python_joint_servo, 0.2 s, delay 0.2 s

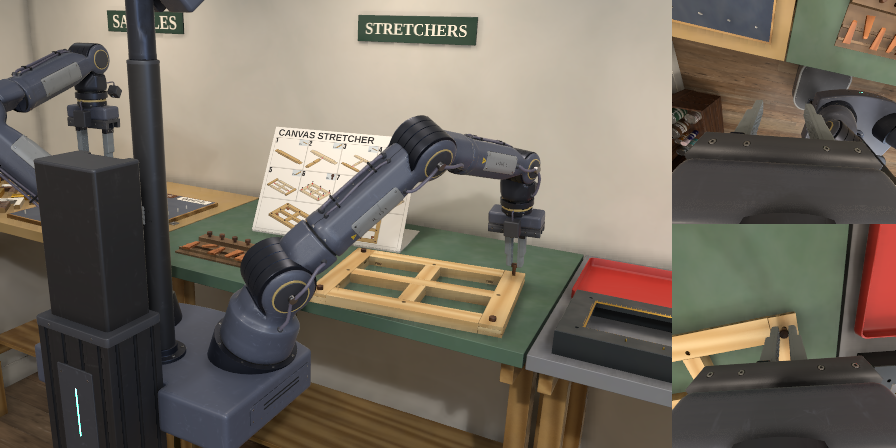R joints 31 36 11 61 -23 67 -21, 556 -496 57, 17 -2 -98, 2 -100 3, 13. L joints -27 -31 -24 100 -34 108 2, 202 397 240, 0 0 -100, 12 -99 0, 59. Torso joints 452. Base. Camera -840 -816 560, 83 46 -30, 49 -87 2
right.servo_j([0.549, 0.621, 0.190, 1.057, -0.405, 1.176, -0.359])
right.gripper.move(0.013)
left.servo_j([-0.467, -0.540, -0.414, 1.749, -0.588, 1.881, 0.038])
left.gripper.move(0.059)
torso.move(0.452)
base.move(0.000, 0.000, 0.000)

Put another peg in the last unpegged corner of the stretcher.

right.servo_j([0.553, 0.632, 0.186, 1.070, -0.406, 1.153, -0.356])
right.gripper.move(0.000)
